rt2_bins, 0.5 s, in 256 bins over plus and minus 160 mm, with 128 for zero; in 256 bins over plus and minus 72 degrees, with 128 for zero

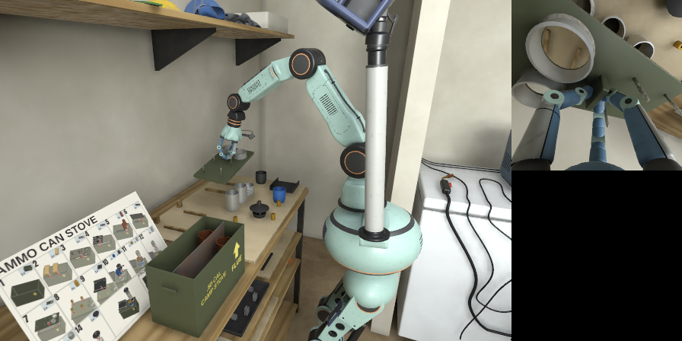R 567 -123 234, 25 0 -97, 0 100 0, 5, tips 0 -15 145, 3 7 146, -6 8 144. Base. Camera -65 1107 659, 35 -87 -34, -93 -37 0

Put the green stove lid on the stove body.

0 96 218 135 130 128 128 207 128 128 128 128 128 128 128 128 128 128 128 128
